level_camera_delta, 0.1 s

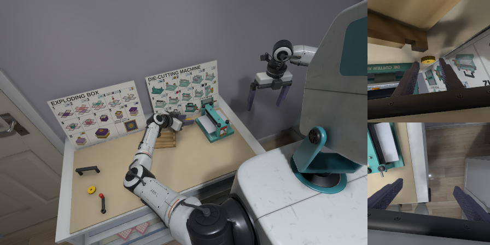R 332 585 639, 0 100 0, 99 0 13, 128. L -18 756 738, 57 57 59, -72 0 69, 51. Base. Camera 784, -4 73 69, 100 6 0

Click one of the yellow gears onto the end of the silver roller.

R500500500 L500502500500500500460 B500500500
